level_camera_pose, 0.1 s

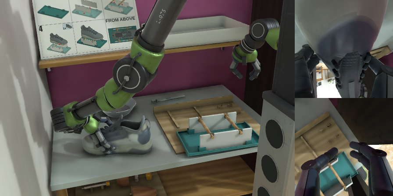R 372 473 1187, 23 90 38, 95 -11 -30, 26, tips 0 -22 145, 12 21 147, -12 21 146. L -166 649 1041, 61 77 20, 8 -30 95, 83, tips 0 47 145, 12 -59 147, -12 -48 147. Base. Camera 1458, -2 42 91, 100 5 0
R593618547523590538595489470026t500500500i500500500m500500500 L458662510561577520508470595083t500500500i500500500m500500500 B500500500

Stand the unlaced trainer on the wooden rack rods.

Rt500501500 L458662510561577520507469595068t500475497i500522501m500520499
